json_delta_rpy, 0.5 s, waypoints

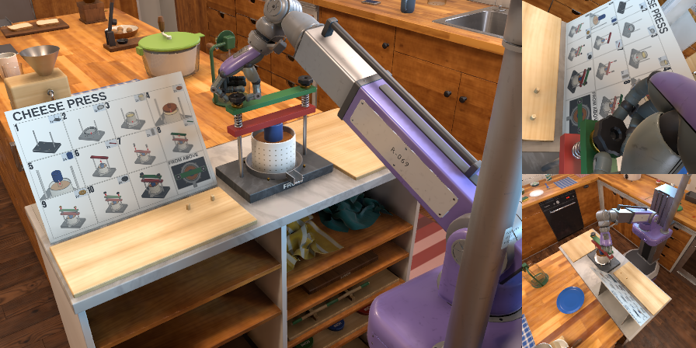R 636 192 230, 0 -1 -100, 45 89 -1, 18, tips 17 22 104, 17 74 106, 7 36 86, -9 31 78, -18 32 70. Camera -383 698 698, 76 -42 -50, -50 -87 -3

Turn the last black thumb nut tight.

{"arm": {"position": {"x": -0.3, "y": 0.4, "z": -0.1}, "rotation": {"roll": 0.3, "pitch": 0.1, "yaw": -11.4}, "grip": 0.00, "thumb": {"thumb_x": 0.2, "thumb_y": 6.6, "thumb_z": -1.0}, "index": {"index_x": 1.8, "index_y": -8.1, "index_z": -3.2}, "middle": {"middle_x": 0.0, "middle_y": -2.0, "middle_z": -4.1}, "ring": {"ring_x": 0.0, "ring_y": -1.3, "ring_z": -5.0}, "little": {"little_x": 2.2, "little_y": -1.2, "little_z": -5.2}}}
